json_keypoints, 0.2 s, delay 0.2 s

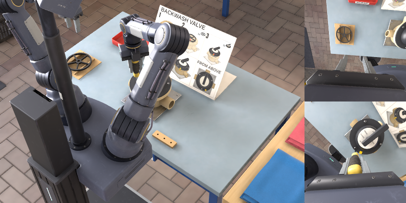R 334 24 253, 0 0 -100, 82 -57 0, 29. L 326 376 308, 0 0 -100, -1 -100 0, 46. Base. Camera -645 -980 1540, 50 47 -73, 65 -76 -5
{"right": {"points": [334.5, 24.1, 373.0, 314.1, 38.2, 253.0, 354.2, 10.3, 252.9]}, "left": {"points": [325.7, 376.0, 427.8, 325.5, 342.6, 307.9, 325.9, 409.1, 307.8]}, "base": [0.0, 0.0, 0.000]}

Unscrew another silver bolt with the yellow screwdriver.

{"right": {"points": [335.9, 23.9, 371.4, 327.4, 20.0, 251.3, 346.0, 27.3, 251.4]}, "left": {"points": [325.9, 375.8, 427.9, 325.7, 342.5, 308.0, 326.1, 408.9, 307.9]}, "base": [0.0, 0.1, 0.001]}
